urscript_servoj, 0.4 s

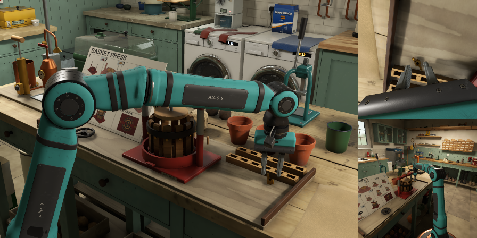R joints 16 13 87 0 80 -66, 761 -202 55, 0 0 -100, -77 64 0, 33. Camera 15 -969 660, 45 80 -39, 87 -49 0
servoj([0.2816, 0.2257, 1.5132, 0.0029, 1.4007, -1.1563])
rq_move(180)

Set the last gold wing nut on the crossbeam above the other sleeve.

servoj([0.2781, 0.2275, 1.5270, 0.0030, 1.3850, -1.1529])
